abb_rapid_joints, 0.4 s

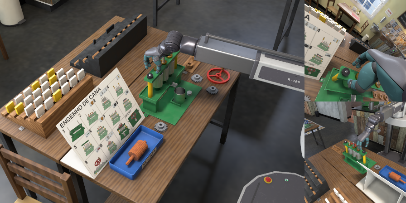R joints -9 94 208 -18 -61 31, 838 94 273, 0 -1 -100, 96 -29 1, 44, tips 14 18 122, 24 76 123, 6 77 122, -8 29 71, -17 31 63. Torso joints 707. Base. Camera 215 1208 1324, 35 -62 -70, -87 -49 0
MoveAbsJ [-9.4,93.8,208.0,-18.2,-60.9,30.5], vmax, fine, tool0;
g_MoveTo 43.7;
Set_thumb [13.6,18.2,121.8];
Set_index [23.9,76.4,122.6];
Set_middle [6.1,77.4,122.5];
Set_ring [-8.2,28.7,71.1];
Set_little [-17.3,30.9,62.5];
Set_torso [707.5];
Set_base [0.0,0.0,0.0];

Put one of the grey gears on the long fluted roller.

MoveAbsJ [-5.7,96.0,169.4,-13.8,-61.4,23.2], vmax, fine, tool0;
g_MoveTo 44.6;
Set_thumb [14.7,18.2,121.8];
Set_index [23.8,77.6,122.4];
Set_ring [-8.7,31.1,77.1];
Set_little [-17.5,32.0,71.1];
Set_base [0.0,-0.1,0.0];
